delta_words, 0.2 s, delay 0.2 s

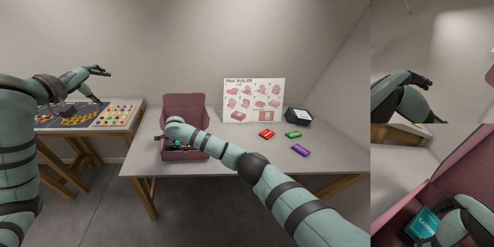R -54 487 455, 1 100 0, -6 1 100, 50, tips 13 9 105, 18 71 106, 3 71 105. L -265 162 383, 18 71 68, -18 71 -68, 81, tips 13 10 103, 18 -89 104, 3 -89 105. Base. Camera 544, 0 62 78, 100 -1 0

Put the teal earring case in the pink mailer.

R right 1 down 20 away 1 tipaway 0 close 15t501521497i500486499m500492499 L right 1 tipaway 0t500499500i501499500m500500500 B500500500
